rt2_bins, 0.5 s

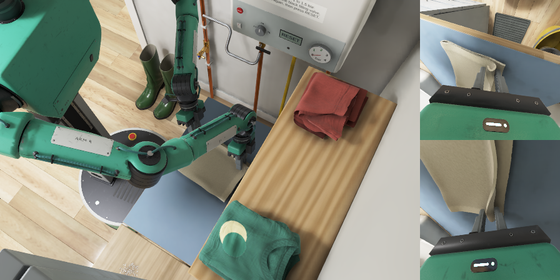R 630 48 930, 15 -40 -90, 18 91 -37, 22. L 433 98 931, 29 -40 -87, 20 91 -35, 22. Base. Camera 761 -375 2142, -20 35 -91, 92 38 -6

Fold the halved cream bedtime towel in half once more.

0 132 147 127 160 121 127 205 132 147 129 155 123 128 203 128 128 128
